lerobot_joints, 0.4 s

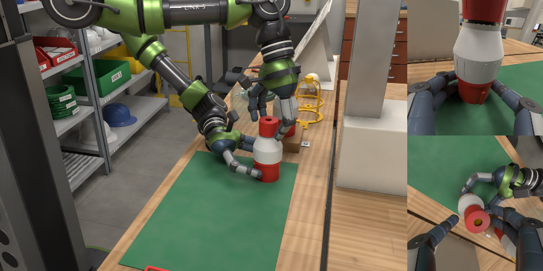R joints -28 37 52 -26 -80 -108, 625 46 135, -16 13 -98, -73 65 21, 56, tips 0 -37 146, 12 36 146, -12 35 147. L joints -6 11 40 106 -54 -30, 617 51 24, 92 -30 -26, -31 -95 0, 49, tips 0 33 145, 12 -33 146, -12 -33 146. Torso joints 828. Camera 789 -666 492, -36 81 -46, 92 38 -5
{"right_j1.pos": -28.1, "right_j2.pos": 37.1, "right_j3.pos": 52.3, "right_j4.pos": -26.4, "right_j5.pos": -80.3, "right_j6.pos": -108.1, "right_grip.pos": 44, "right_thumb_x.pos": 0.0, "right_thumb_y.pos": -37.3, "right_thumb_z.pos": 145.8, "right_index_x.pos": 11.5, "right_index_y.pos": 35.7, "right_index_z.pos": 146.1, "right_middle_x.pos": -11.5, "right_middle_y.pos": 35.5, "right_middle_z.pos": 146.5, "left_j1.pos": -6.0, "left_j2.pos": 11.3, "left_j3.pos": 39.8, "left_j4.pos": 105.5, "left_j5.pos": -54.2, "left_j6.pos": -30.4, "left_grip.pos": 39, "left_thumb_x.pos": 0.0, "left_thumb_y.pos": 32.6, "left_thumb_z.pos": 144.9, "left_index_x.pos": 11.5, "left_index_y.pos": -33.5, "left_index_z.pos": 146.1, "left_middle_x.pos": -11.5, "left_middle_y.pos": -33.4, "left_middle_z.pos": 146.2, "t1.pos": 828.4}

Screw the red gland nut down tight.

{"right_j1.pos": -26.9, "right_j2.pos": 33.9, "right_j3.pos": 57.8, "right_j4.pos": -6.5, "right_j5.pos": -64.0, "right_j6.pos": -167.0, "right_grip.pos": 45, "right_thumb_x.pos": 0.0, "right_thumb_y.pos": -37.2, "right_thumb_z.pos": 145.8, "right_index_x.pos": 11.5, "right_index_y.pos": 36.0, "right_index_z.pos": 146.2, "right_middle_x.pos": -11.5, "right_middle_y.pos": 35.4, "right_middle_z.pos": 146.6, "left_j1.pos": -3.8, "left_j2.pos": 13.3, "left_j3.pos": 36.8, "left_j4.pos": 101.4, "left_j5.pos": -59.0, "left_j6.pos": -30.1, "left_grip.pos": 27, "left_thumb_x.pos": 0.0, "left_thumb_y.pos": 9.2, "left_thumb_z.pos": 138.6, "left_index_x.pos": 11.5, "left_index_y.pos": -12.9, "left_index_z.pos": 141.5, "left_middle_x.pos": -11.5, "left_middle_y.pos": -15.0, "left_middle_z.pos": 142.0, "t1.pos": 828.4}
